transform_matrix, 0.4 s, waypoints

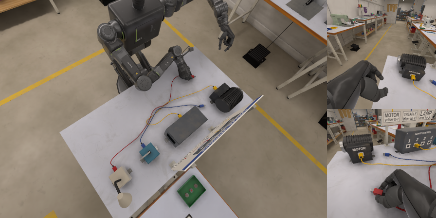R 456 158 16, 32 52 -79, 83 -55 -3, 4, tips 15 33 125, 15 60 126, 7 44 74, -10 40 66, -22 39 60. L 483 366 191, 33 -52 -79, -84 -54 0, 12, tips 15 -28 125, 15 -66 125, 6 -43 74, -10 -40 66, -21 -39 59. Base. Camera 752 -457 928, -23 29 -93, 64 77 9
right matrix: 0.449 0.833 0.323 0.456 0.649 -0.552 0.524 0.158 0.615 -0.026 -0.788 0.016; gripper: 0.004; thumb: 0.015 0.033 0.125; index: 0.015 0.060 0.126; middle: 0.007 0.044 0.074; ring: -0.010 0.040 0.066; little: -0.022 0.039 0.060
left matrix: 0.426 -0.841 0.333 0.483 -0.661 -0.541 -0.520 0.366 0.618 0.001 -0.787 0.191; gripper: 0.012; thumb: 0.015 -0.028 0.125; index: 0.015 -0.066 0.125; middle: 0.006 -0.043 0.074; ring: -0.010 -0.040 0.066; little: -0.021 -0.039 0.059
base: 0.000 0.000 0.000

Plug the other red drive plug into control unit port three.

right matrix: 0.449 0.833 0.322 0.456 0.649 -0.552 0.524 0.158 0.615 -0.026 -0.788 0.016; gripper: 0.000; thumb: 0.016 0.048 0.119; index: 0.018 0.045 0.121; middle: 0.007 0.044 0.070; ring: -0.010 0.040 0.062; little: -0.021 0.039 0.057
left matrix: 0.426 -0.841 0.333 0.483 -0.661 -0.541 -0.520 0.366 0.617 0.001 -0.787 0.191; ring: -0.010 -0.040 0.065
